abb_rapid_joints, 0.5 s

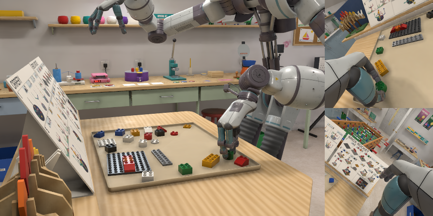R joints 66 56 -34 120 55 -94 43, 650 -300 427, 0 0 -100, 100 0 0, 119, tips 21 -14 152, 30 130 154, 6 130 155. L joints -6 38 -3 127 7 -76 51, 463 376 31, 0 0 -100, -90 -43 0, 13, tips 21 -35 153, 23 -80 155, 9 -56 79. Torso joints 544. Camera 1064 1140 390, -42 -88 -22, -90 43 -1
T_ROB_R: MoveAbsJ [65.6,56.5,-33.6,119.6,55.3,-94.4,42.6], vmax, fine, tool0;
T_ROB_R: g_MoveTo 119.0;
T_ROB_R: Set_thumb [21.3,-13.6,151.9];
T_ROB_R: Set_index [29.9,129.6,153.6];
T_ROB_R: Set_middle [5.7,130.3,154.5];
T_ROB_L: MoveAbsJ [-5.9,37.9,-2.6,126.8,7.1,-75.7,50.7], vmax, fine, tool0;
T_ROB_L: g_MoveTo 12.8;
T_ROB_L: Set_thumb [21.0,-34.6,152.9];
T_ROB_L: Set_index [23.4,-80.1,154.7];
T_ROB_L: Set_middle [8.8,-55.6,78.9];
Set_torso [543.6];

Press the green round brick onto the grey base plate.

T_ROB_R: MoveAbsJ [65.7,56.4,-33.7,119.4,55.2,-94.4,42.5], vmax, fine, tool0;
T_ROB_R: Set_thumb [21.2,-13.5,151.9];
T_ROB_R: Set_index [30.0,129.5,153.6];
T_ROB_R: Set_middle [5.7,130.2,154.5];
T_ROB_L: MoveAbsJ [0.9,39.4,-4.6,127.4,11.6,-79.5,47.1], vmax, fine, tool0;
T_ROB_L: g_MoveTo 0.0;
T_ROB_L: Set_thumb [23.4,-58.7,145.9];
T_ROB_L: Set_index [26.4,-57.7,147.6];
T_ROB_L: Set_middle [8.8,-55.8,78.9];
